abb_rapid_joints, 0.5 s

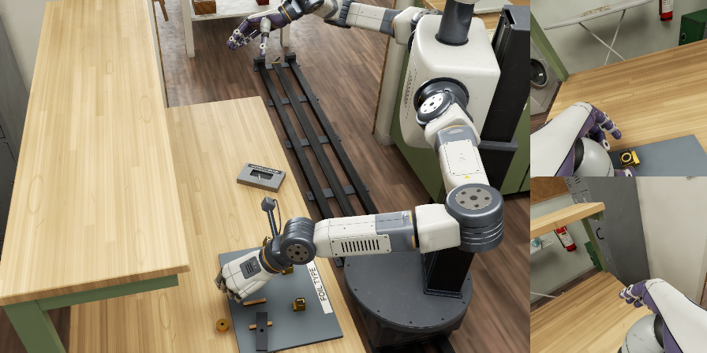R joints 75 41 -53 119 -132 82 -67, 584 -78 265, 33 70 -64, 88 -47 -6, 96, tips 15 -12 123, 21 106 124, 4 106 125, -13 107 122, -28 104 102. L joints 47 98 -62 96 -93 32 -136, 499 574 53, 21 -31 -93, -84 -55 0, 25, tips 15 -19 124, 15 -75 125, 6 -44 74, -10 -40 66, -22 -39 60. Torso joints 585. Base. Camera 326 1281 1004, 11 -74 -66, -99 -15 0
T_ROB_R: MoveAbsJ [75.1,41.1,-53.0,118.9,-131.7,81.5,-66.6], vmax, fine, tool0;
T_ROB_R: g_MoveTo 96.0;
T_ROB_R: Set_thumb [14.9,-12.0,123.1];
T_ROB_R: Set_index [21.1,105.6,124.2];
T_ROB_R: Set_middle [3.9,106.3,125.3];
T_ROB_R: Set_ring [-12.6,106.7,121.6];
T_ROB_R: Set_little [-28.1,104.4,102.2];
T_ROB_L: MoveAbsJ [47.1,97.8,-62.5,95.9,-93.3,32.5,-135.8], vmax, fine, tool0;
T_ROB_L: g_MoveTo 25.3;
T_ROB_L: Set_thumb [14.7,-19.1,124.2];
T_ROB_L: Set_index [15.2,-75.0,125.1];
T_ROB_L: Set_middle [6.0,-43.7,74.3];
T_ROB_L: Set_ring [-10.0,-39.9,66.3];
T_ROB_L: Set_little [-21.6,-38.7,59.8];
Set_torso [585.0];
Set_base [0.0,0.0,0.0];

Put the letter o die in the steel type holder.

T_ROB_L: MoveAbsJ [45.6,96.9,-63.8,95.8,-95.9,30.2,-133.2], vmax, fine, tool0;
T_ROB_L: g_MoveTo 15.7;
T_ROB_L: Set_thumb [14.8,-25.8,124.2];
T_ROB_L: Set_index [15.3,-67.9,125.1];
T_ROB_L: Set_middle [6.0,-43.5,73.9];
T_ROB_L: Set_ring [-10.1,-39.8,65.9];
T_ROB_L: Set_little [-21.1,-38.5,59.3];
Set_base [0.0,-0.2,0.0];
